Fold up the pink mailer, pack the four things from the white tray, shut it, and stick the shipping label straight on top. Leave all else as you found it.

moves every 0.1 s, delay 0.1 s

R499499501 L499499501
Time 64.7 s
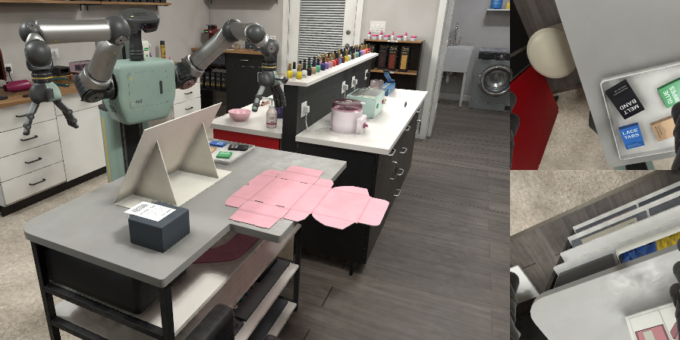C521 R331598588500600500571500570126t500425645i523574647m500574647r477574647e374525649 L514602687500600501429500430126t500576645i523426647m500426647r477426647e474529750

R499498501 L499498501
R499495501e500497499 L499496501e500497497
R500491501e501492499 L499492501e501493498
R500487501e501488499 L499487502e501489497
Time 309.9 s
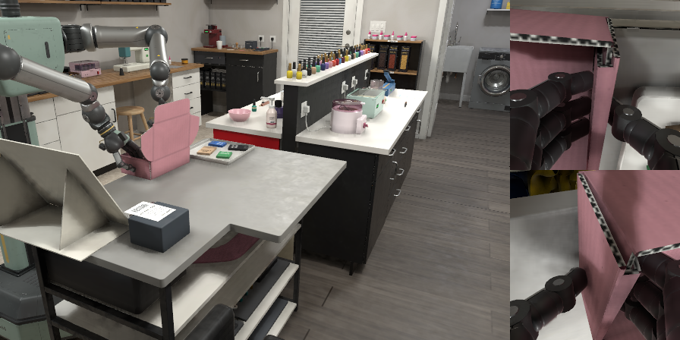C521 R392641609554584503536474590013t500486643i523519647m500516646r477514646e321542550 L416642660516598491549500587004t500513644i523491646m500491646r477491646e391536730

hold
R500499500501500499500
Rt500512495i500493497m500493498
Rt500514494i500492497m500492498r500491497
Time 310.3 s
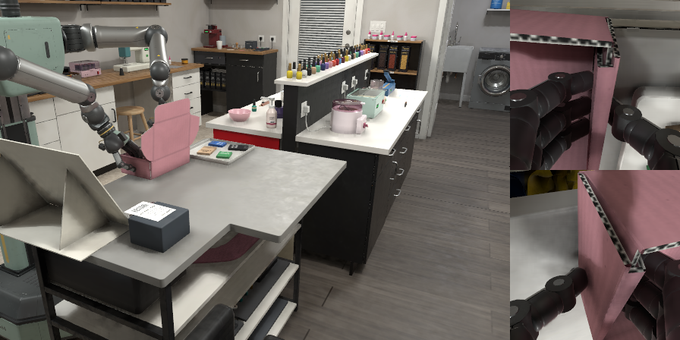C521 R392641609554584504535473590013t500486643i523518646m500516646r477514646e320542549 L416642660516598491549500587004t500513644i523491646m500491646r477491646e391536730

Rt500516493i500491497m500491498r500489496
Rt500517492i500491497m500491497
Rt500518492i500491497m500491497r500489496
Rr500489496
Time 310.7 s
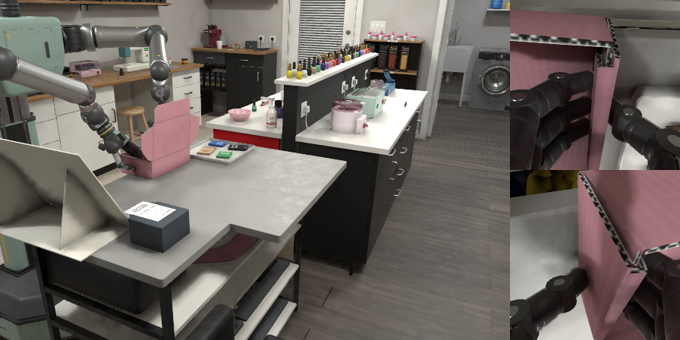C521 R392641609554584504535473590011t500487643i523517646m500515646r477513646e320542549 L416642660516598491549500587004t500513644i523491646m500491646r477491646e391536730

hold
hold
hold
hold
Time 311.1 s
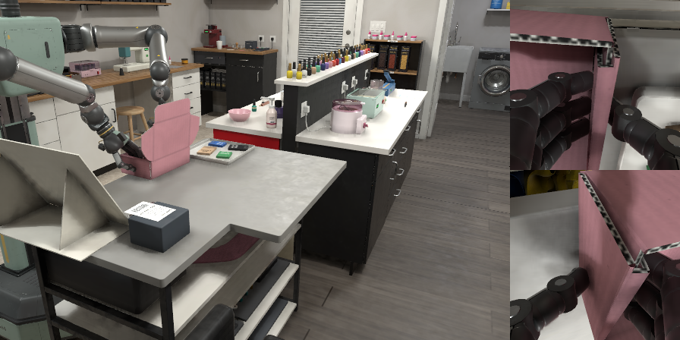C521 R392641609554584504535473590010t500487643i523516646m500515646r477513646e320542549 L416642660516598491549500587004t500513644i523491646m500491646r477491646e391536730

L498506501t500480490i500511496m500509496
R500501501 L498503501t500490496i500505498m500505498r500505498
R500503501 L498501501t500501500i500501500m500501500r500501500
L498500501i500499500m500499500r500499500
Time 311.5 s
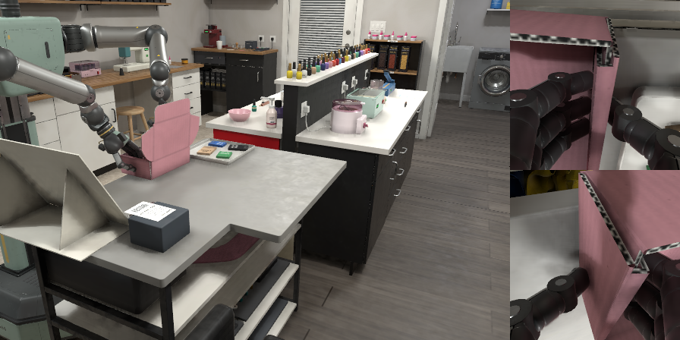C521 R392641609554584504535473590009t500487643i523516646m500514646r477513646e320543549 L416642660515598491549500587005t500514644i523491646m500491646r477491646e391535730

hold
Lt500500499i500499500m500499500r500498500
Lt500501500i500498500m500498500r500498500
Lt500505500i500493500m500494500r500494500
Lt500509500i500489500m500491500r500490500
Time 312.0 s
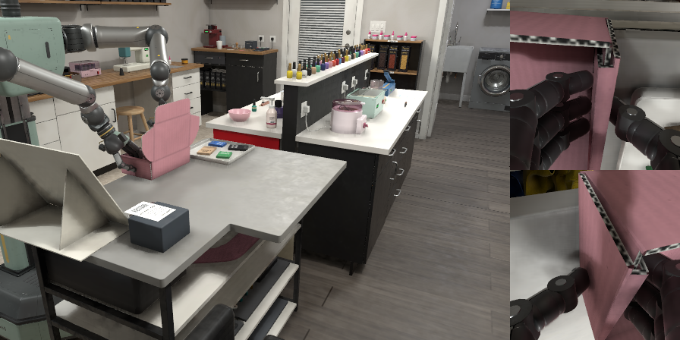C521 R392641609554584504535473590009t500488643i523516646m500514646r477513646e320543549 L415642660515598491549500587011t500517644i523488646m500488646r477488646e391536730

Lt500509500i500491500
Lt500504500i500495500
L499488499m500497500
L499474499t500499500
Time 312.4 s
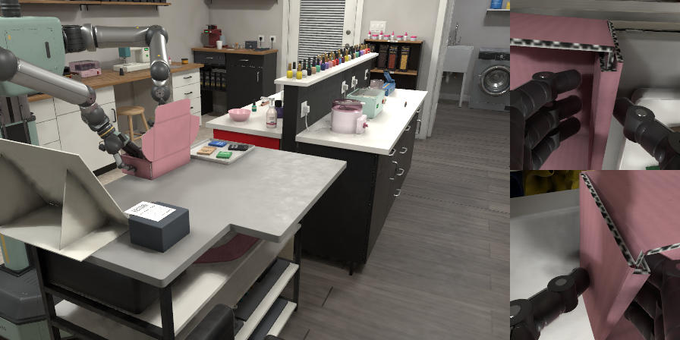C521 R392641609554584504535473590009t500488643i523516646m500515646r477513646e320543549 L415642660515598491549500587025t500523645i523480646m500481646r477480647e391535731

L498467498500500501500e499483501
L495468496499500503500e498482502
Re502498501 L488472488497501507500
Rt500516492r500488495 L481477480495502512500
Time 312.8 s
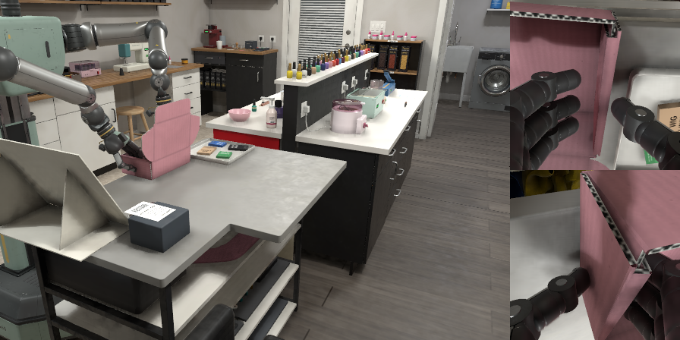C521 R392641610555584504535473590009t500488643i523516646m500515646r477513646e320542549 L414629659512599490549503587025t500523645i523480646m500480646r477480647e390528732

L479483473493502513500
Rt500514493i500494498m500493497r500489495 L478491472492501512500
Rt500516492i500493498m500492497r500488495 L478495470492501511500
L479499471493501509500
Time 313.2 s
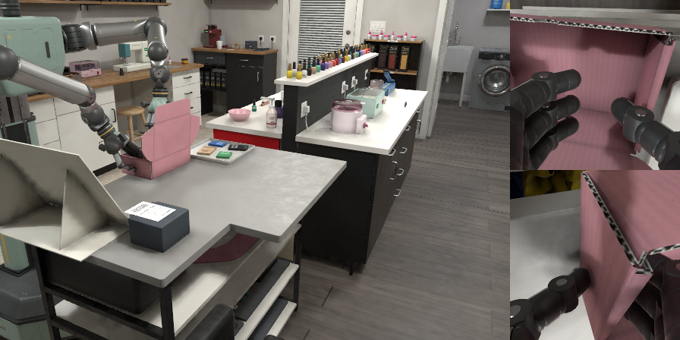C521 R392641610554584504535473590009t500488643i523516646m500515646r477513646e320542550 L405623647494598479549521585025t500523645i523480646m500480646r477479647e391529729

L485500480495501506500
L494499492
hold
hold
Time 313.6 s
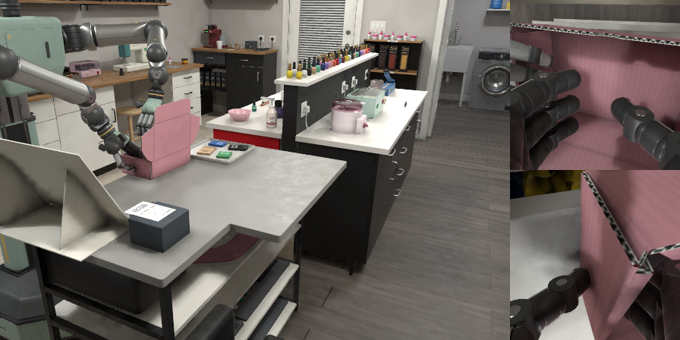C521 R392641610554584504535473590009t500488643i523516646m500515646r477513646e321542550 L400623640487596474548529583025t500523645i523480646m500480646r477479647e391530727

R499500500501500500500
R498500499503500499500
R498500499504500498500
R498500499503500498500
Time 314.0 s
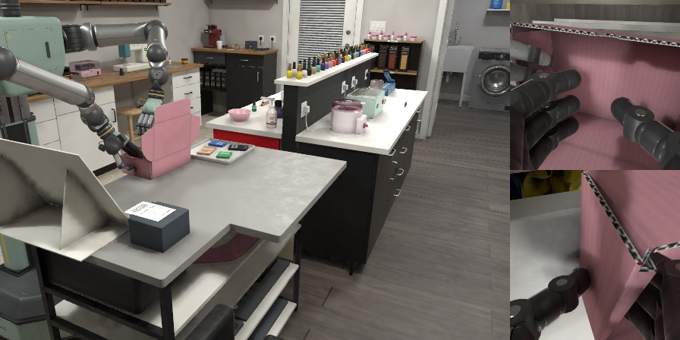C521 R392641609555583507534470589008t500489642i523516646m500514646r477513646e319542548 L400623640487596474548529583025t500523645i523480646m500480646r477479647e391530728

R499500499503500498500
R499499500503500498500
hold
R499499500i500492497m500491497r500487495
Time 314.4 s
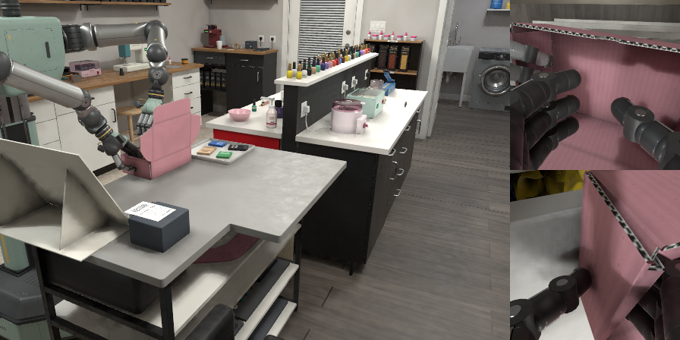C521 R392642609557581510533466588007t500489642i523516646m500514646r477513646e317543546 L400623640487596474548529583025t500523645i523480646m500480646r477479647e391530728

Rt500513494i500493498m500492498r500488496
Rt500515493i500492497m500491497r500487495
Ri500493498
Rm500491497r500487495
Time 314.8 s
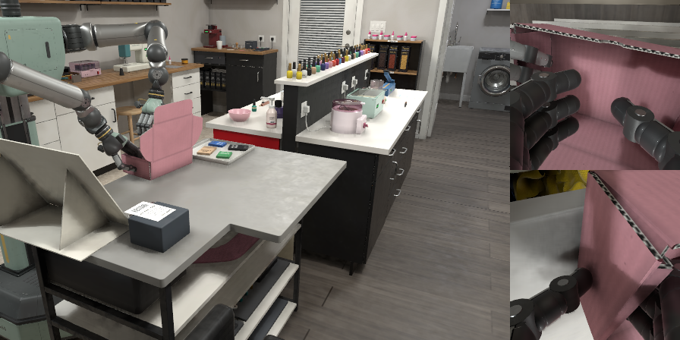C521 R392641609557581510533466588006t500490642i523515646m500513646r477512646e317543546 L400623640487596474548529583025t500523645i523480646m500480646r477479647e391530728

R498499500
hold
hold
hold
R499500500498501501500
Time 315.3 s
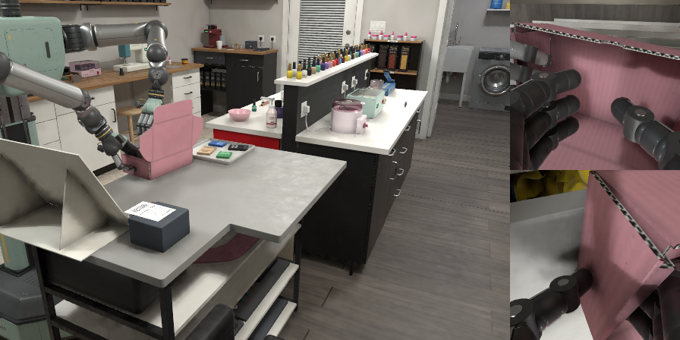C521 R392641609557581510533466588006t500490642i523514646m500513646r477511646e317543546 L400623640487596474548529583025t500523645i523480646m500480646r477479647e391530728

R499501501496501503500
R500502502495501503500
R500503502495501503500
R500504501495501503500t500515493i500490496r500488495 L499500500
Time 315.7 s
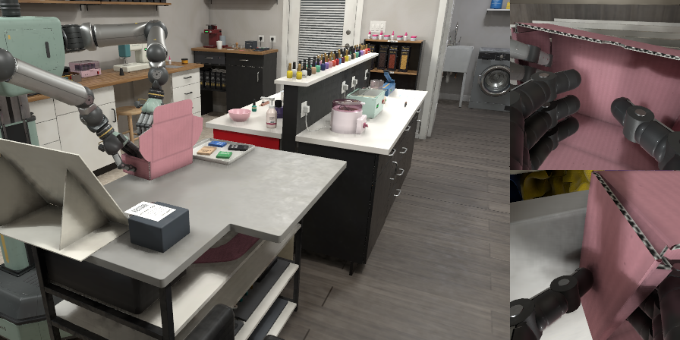C521 R392642610555584504536473589004t500491642i523514646m500512646r477511646e321542550 L400623640487596474548529583025t500523645i523480646m500480646r477479647e391530728

R500505501495502504500
R500507501494503504500
R500508501495503503500
R500507500497502502500
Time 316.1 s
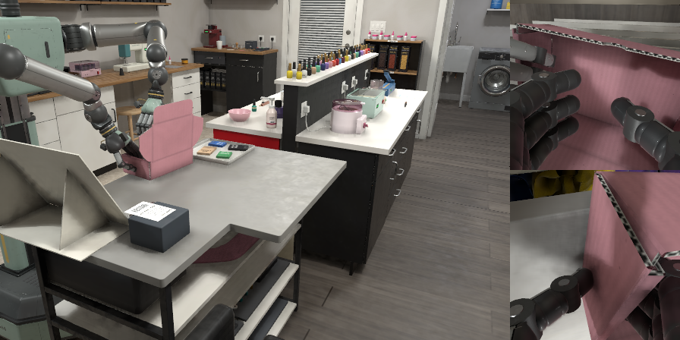C521 R392642610551586496540481590004t500491642i523514646m500512646r477510645e325542556 L400623640487596474548529583025t500523645i523480646m500480646r477479647e391531727

Rm500490496r500490496
hold
hold
R500508500497502503500
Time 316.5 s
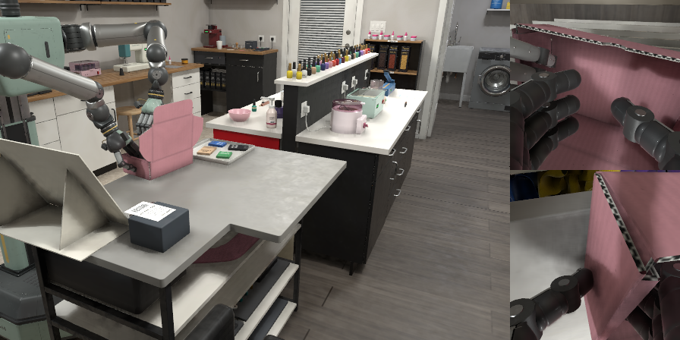C521 R392642610550586494541483590004t500491642i523514646m500512646r477510645e326542557 L400623640487596474548529583025t500523645i523480646m500480646r477479647e391531727

R500509500495503505500
R500510501495503505500
R500510500495503505500
R500511500494504505500
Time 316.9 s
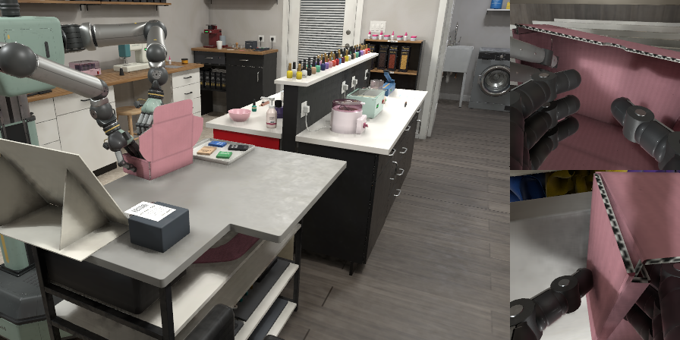C521 R392642610546588487545490589003t500491641i523514645m500512645r477510645e330542563 L400623641487596474548529583025t500523645i523480646m500480646r477479647e391531727

R500511500494504505500
R500511500494503506500
R500511500495503505500
R500511500497502504500
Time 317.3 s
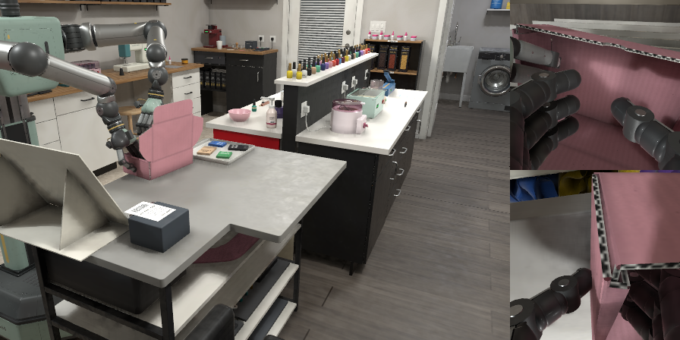C521 R392643610539589477550501587004t500491642i523514645m500512645r477510645e334542572 L400623641487596474548529583025t500523645i523480646m500480646r477479647e391531727

hold
R499510499
hold
R499509499t500511495i500493498m500493498r500493498
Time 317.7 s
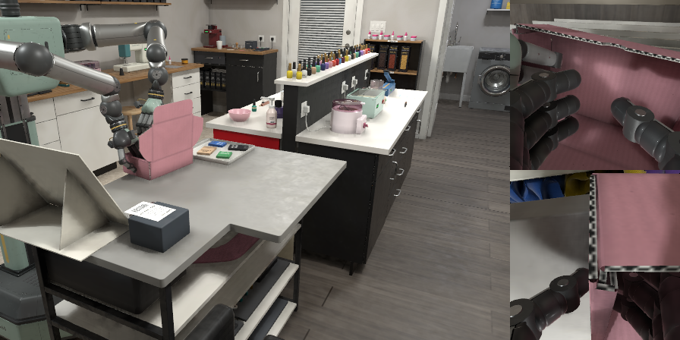C521 R392643610537590475551503586004t500490642i523513645m500512645r477510645e334543573 L400623640487596474548529583025t500523645i523480646m500480646r477479647e391531727

R499505499t500504498i500498499m500498499r500498499e501501504
R499500499t500499500i500501500m500501500r500501500e501497502
hold
R499500499i500501500m500501500r500501500
Rt500499500m500501500r500501500
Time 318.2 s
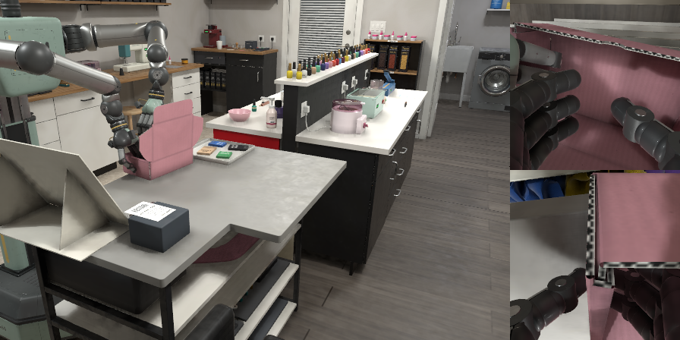C521 R392643610536590475551503586007t500488642i523515645m500513645r477511645e335542573 L401623640487596474548529583025t500523645i523480646m500480646r477479647e391531728

Rt500498500i500503500m500503500r500503500
R499499499500501500500t500497500 L498498502
R499497500503504503500 L500492513503502496500
R499494502506506507500 L501485524507504492500
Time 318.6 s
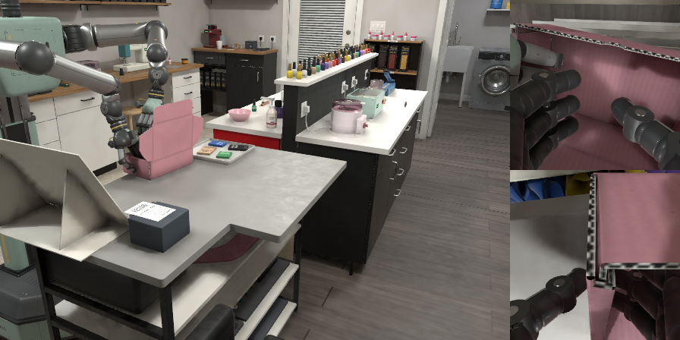C521 R392643610534591476553503585012t500486642i523518645m500516645r477514645e335542573 L401622643489596476550527583025t500523645i523480646m500480646r477479647e391529729

R498492502507505509500t500497502i500501501m500502501r500503501 L502481530509505490500
R496493502508504509500t500495502m500502501r500504501 L501482528509505491500e496481505
R495494502508502509500m500502501 L501489517506503494500
R494495501508500510500t500496501
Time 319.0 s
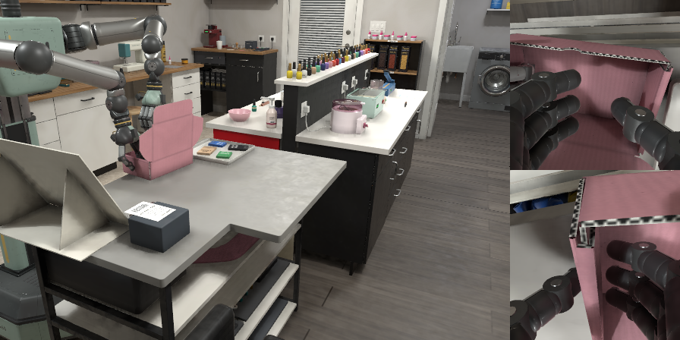C521 R391640611521596484558501582017t500483644i523519646m500517646r477517646e334541571 L402615653499599486557512581025t500523645i523480646m500480646r477479647e389522733

R496497501505500506500m500501500r500502500 L499500500
R499499500502500502500m500501500
hold
hold
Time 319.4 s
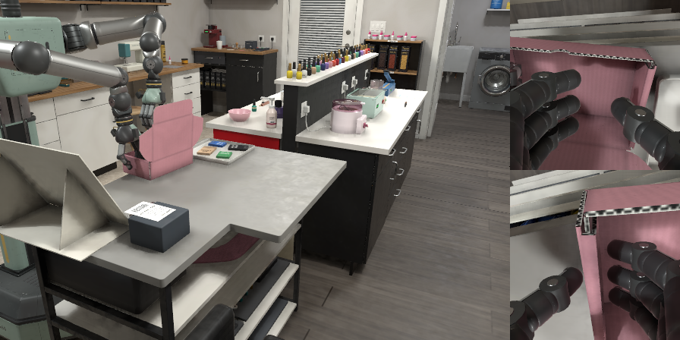C521 R390639612514599490557500582021t500480644i523519646m500518646r477519646e334541570 L402615654500599487557510581025t500523645i523480646m500480646r477479647e389522732

R498499500
hold
L499499499
hold
L498499499
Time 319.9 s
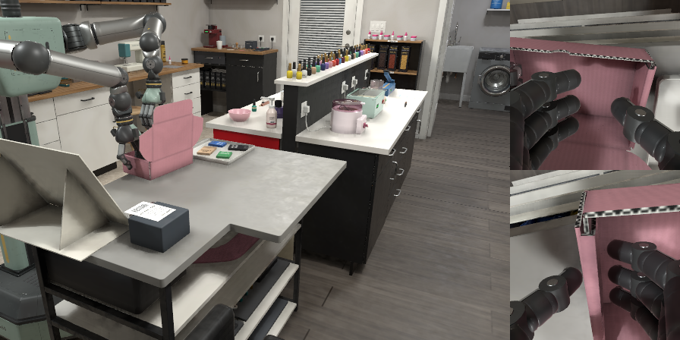C521 R390639612514599490557500582021t500480644i523519646m500519646r477519646e334541570 L402615654500599487557510581025t500523645i523480646m500480646r477479647e389522732

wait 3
R499500499t500502500i500497500m500497500r500498500
Rt500503500i500496500m500496500r500496500
Ri500496500m500496500
Rt500503500i500496500m500496500r500496500
